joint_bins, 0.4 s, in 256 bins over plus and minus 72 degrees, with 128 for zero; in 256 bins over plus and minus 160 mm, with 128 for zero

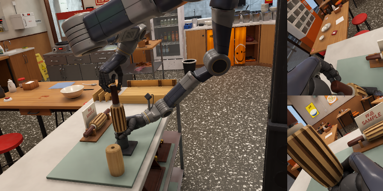R joints 17 13 -44 36 142 -37 -67, 482 22 82, 8 94 -34, 100 -9 0, 0, tips 16 35 123, 17 53 124, 6 45 63, -10 43 56, -22 42 51. L joints 2 71 -95 83 40 -104 121, 481 6 292, 0 0 -100, -76 -65 0, 22, tips 15 -25 125, 24 -62 126, 7 -62 126, -10 -40 66, -21 -39 60. Torso joints 807. Base. Camera -44 722 581, 45 -82 -36, -89 -44 -12

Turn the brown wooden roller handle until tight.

128 128 128 128 128 128 128 0 128 128 128 128 128 128 128 128 128 128 128 128 128 128 128 141 133 118 144 123 149 105 10 129 117 124 127 134 126 127 134 126 128 128 124 129 128 125 128 128 128 128
